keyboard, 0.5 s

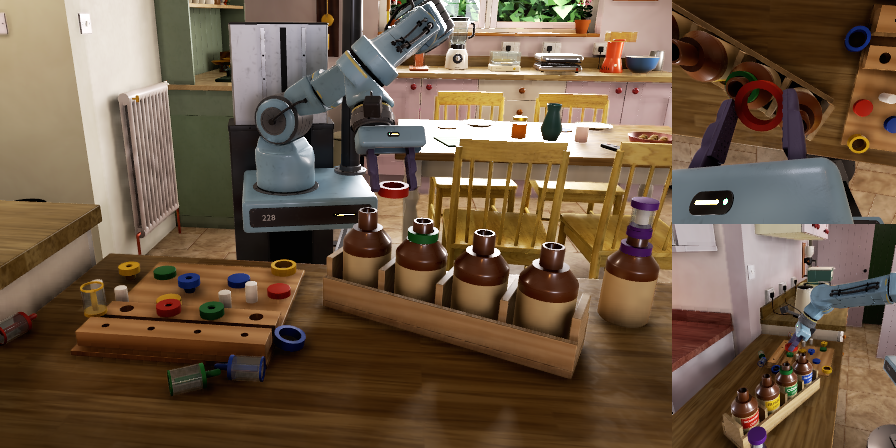R 66 240 831, 8 83 -56, -99 -1 -16, 46. Base. Camera 464, 0 35 94, 100 -1 0

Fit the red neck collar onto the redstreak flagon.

> d106 f8 s42 q8 x4
